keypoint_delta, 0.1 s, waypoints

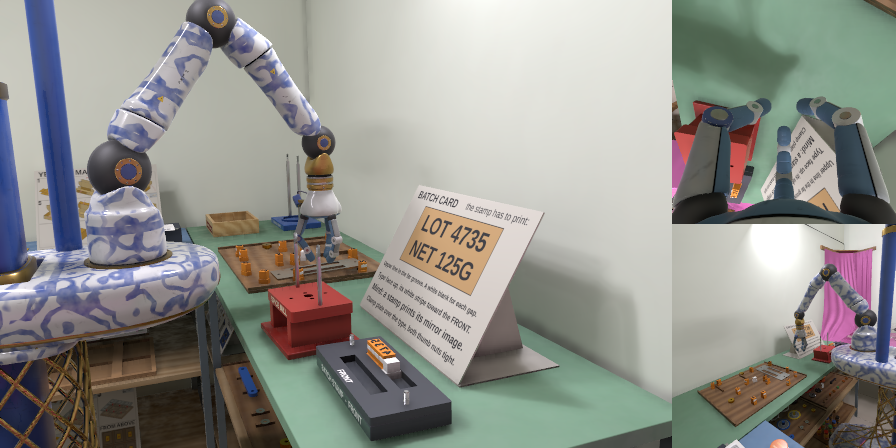R -40 306 1258, 0 100 0, 99 0 16, 35, tips 0 -25 147, 22 13 147, -22 13 147. Base. Camera 422, -1 18 98, 100 3 0

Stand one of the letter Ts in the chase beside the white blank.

R438517565513500479487500521t500500500i499499500m500500500 B500500500
